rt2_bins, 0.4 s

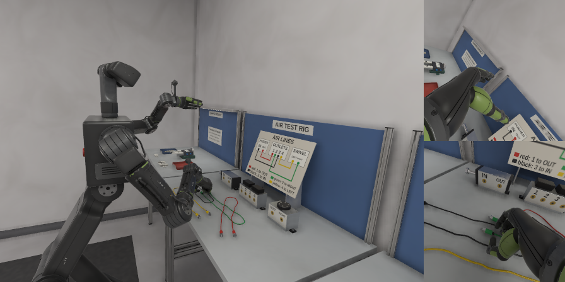R 477 74 20, -1 44 -90, 100 -1 -1, 12, tips 17 28 106, 17 66 108, 6 43 74, -10 40 66, -21 39 60. L 533 253 514, 93 -33 -18, -35 -93 -9, 96, tips 15 12 123, 21 -106 124, 4 -106 125, -13 -107 122, -28 -104 102. Base. Camera 5 -982 535, 44 88 -18, 90 -44 4

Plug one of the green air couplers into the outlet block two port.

0 132 139 112 129 127 126 224 128 128 128 128 128 128 128 128 128 128 128 128 128 128 128 128 128 128 128 128 128 0 128 128 128 128 128 128 128 128 128 128 128 128 128 128 128 128 128 128
